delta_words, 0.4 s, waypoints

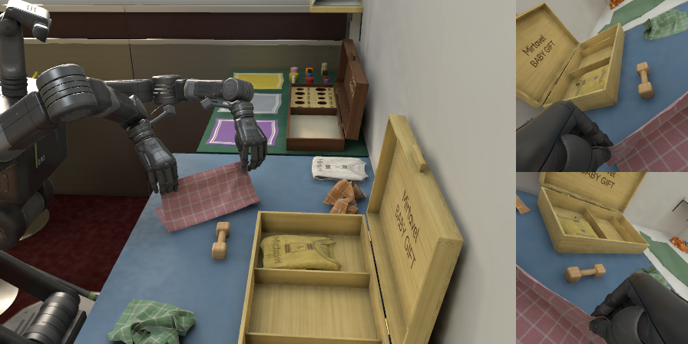R -236 651 1146, 14 99 -2, 60 -10 -79, 0, tips 18 43 125, 22 52 126, 4 46 123, -13 47 122, -27 49 109. L -44 652 1257, -5 99 -13, -40 10 91, 0, tips 14 -46 123, 21 -52 126, 3 -46 125, -13 -47 121, -28 -49 109. Base. Camera 1561, -1 47 88, 100 1 0

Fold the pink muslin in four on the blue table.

R left 10 down 19 away 19 tipnear 2 tipright 1t502532483i497478490m501495498r500500500l500500500 L left 10 down 19 away 19 tipnear 2 tipright 1t506470484i498522490m502507496r500500500l500499500 B500500500
